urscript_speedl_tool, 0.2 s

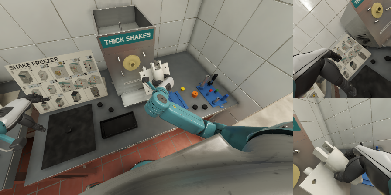R 61 409 398, -34 52 79, 91 -5 42, 34, tips 15 22 124, 24 70 125, 6 71 125. L -393 376 184, -6 95 30, 18 31 -93, 96, tips 15 12 123, 21 -106 124, 4 -106 125. Base. Camera 1344, 0 82 57, 100 0 0

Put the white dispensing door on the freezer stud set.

speedl(in_tool([0.075, -0.133, -0.010, -0.07, 0.69, 0.09]), a=5) # right
rq_move(205) # right
set_thumb([0.000, 0.000, 0.000]) # right
set_index([0.000, 0.000, 0.000]) # right
set_middle([0.000, 0.000, 0.000]) # right
speedl(in_tool([0.000, 0.000, 0.000, 0.00, 0.00, 0.00]), a=5) # left
rq_move(0) # left
set_thumb([0.000, 0.000, 0.000]) # left
set_index([0.000, 0.000, 0.000]) # left
set_middle([0.000, 0.000, 0.000]) # left
set_base([0.000, 0.000, 0.00])
